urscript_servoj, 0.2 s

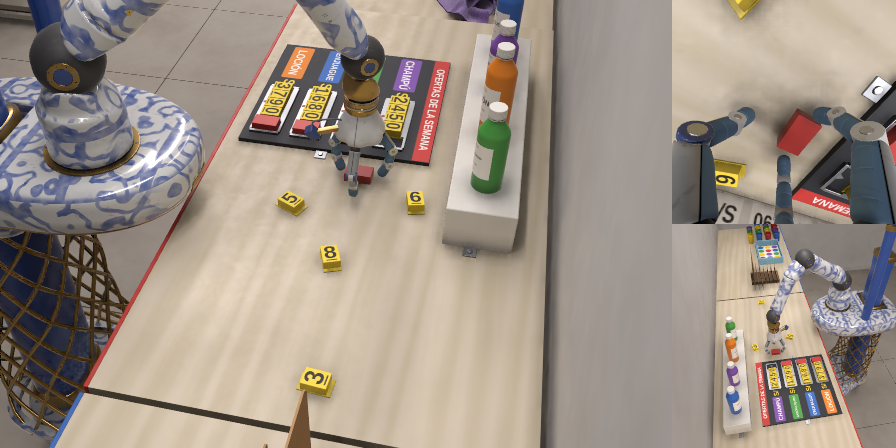R joints -18 46 7 103 -9 32 -58, 485 182 24, -1 0 -100, 2 100 0, 75, tips 0 -45 147, 39 23 147, -39 22 146. Torso joints 583. Base. Camera 690 -927 945, -16 71 -68, 98 22 0
servoj([-0.3118, 0.7984, 0.1188, 1.8038, -0.1599, 0.5558, -1.0159])
rq_move(121)
set_thumb([0.000, -0.045, 0.147])
set_index([0.039, 0.023, 0.147])
set_middle([-0.039, 0.022, 0.146])
set_torso([0.583])
set_base([0.000, 0.000, 0.0000])

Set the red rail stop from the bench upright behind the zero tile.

rq_move(144)
set_index([0.030, 0.018, 0.148])
set_middle([-0.031, 0.018, 0.148])
set_base([0.000, 0.000, -0.0004])
